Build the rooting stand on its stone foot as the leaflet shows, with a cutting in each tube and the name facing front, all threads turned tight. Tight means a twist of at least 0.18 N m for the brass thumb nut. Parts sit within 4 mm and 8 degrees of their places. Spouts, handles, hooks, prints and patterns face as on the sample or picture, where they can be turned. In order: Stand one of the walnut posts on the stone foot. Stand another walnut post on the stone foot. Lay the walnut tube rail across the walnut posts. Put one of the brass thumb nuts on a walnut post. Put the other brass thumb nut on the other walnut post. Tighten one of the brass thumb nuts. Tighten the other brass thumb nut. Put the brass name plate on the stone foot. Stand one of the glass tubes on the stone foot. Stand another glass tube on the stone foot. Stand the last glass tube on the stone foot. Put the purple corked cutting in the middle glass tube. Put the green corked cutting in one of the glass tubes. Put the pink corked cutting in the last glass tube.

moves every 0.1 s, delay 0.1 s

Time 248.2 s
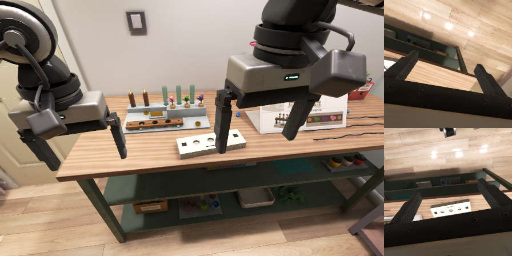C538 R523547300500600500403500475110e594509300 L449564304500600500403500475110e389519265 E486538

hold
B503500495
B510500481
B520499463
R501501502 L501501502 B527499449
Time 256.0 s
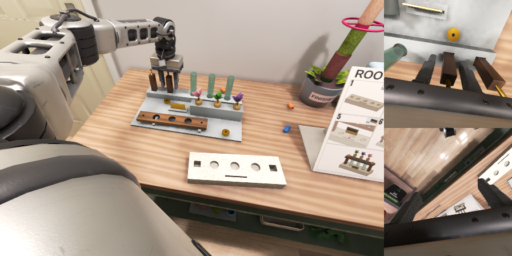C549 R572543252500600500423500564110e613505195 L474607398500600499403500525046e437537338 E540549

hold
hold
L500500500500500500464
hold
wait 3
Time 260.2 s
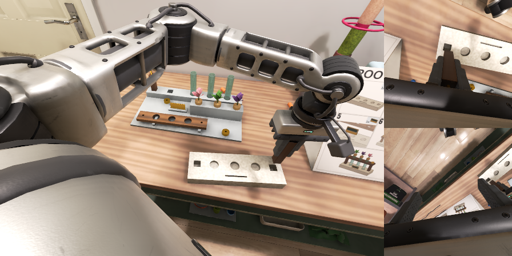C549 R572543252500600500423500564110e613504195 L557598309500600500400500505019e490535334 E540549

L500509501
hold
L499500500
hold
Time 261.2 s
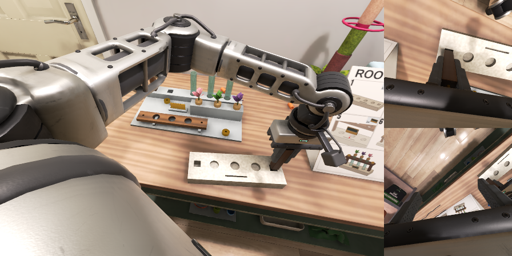C549 R572543252500600500423500564110e613505195 L557602309500600499400500505019e489537334 E540549

L500508500
L500508500
hold
hold
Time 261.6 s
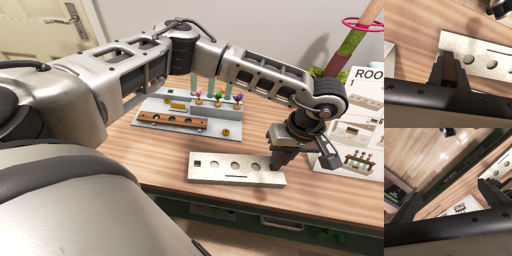C549 R572543252500600500423500564110e613505195 L557604309500600499400500505019e490538334 E540549

hold
L500510500
L500516500
L500519500
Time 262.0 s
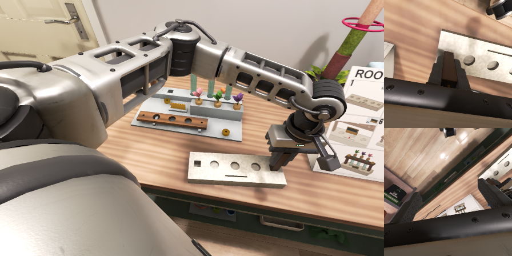C549 R572543252500600500423500564110e613505195 L557607309500600499400500505019e490539333 E540549

L500518500
L500513500
hold
hold
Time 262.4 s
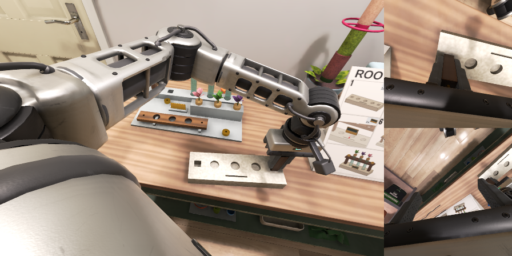C549 R572543252500600500423500564110e614505196 L557609309500600499400500505019e490540333 E540549

L500505500
L500501500500500500517
L500500500
hold
hold
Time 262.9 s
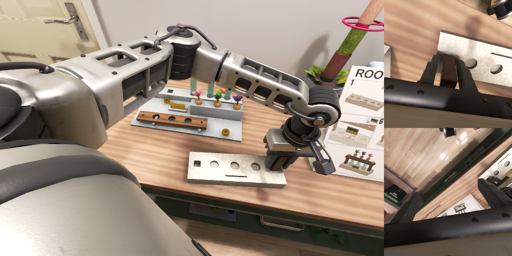C549 R572543252500600500423500564110e613505195 L557609309500600499400500505036e490540333 E540549

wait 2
L500493500
L500485500
L500477500
L500473500
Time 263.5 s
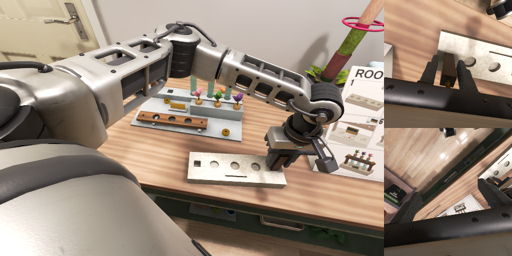C549 R572543252500600500423500564110e613504195 L557606309500600499400500505036e490539333 E540549

L500471500
L500471500
L500471500
L498471501500500500510
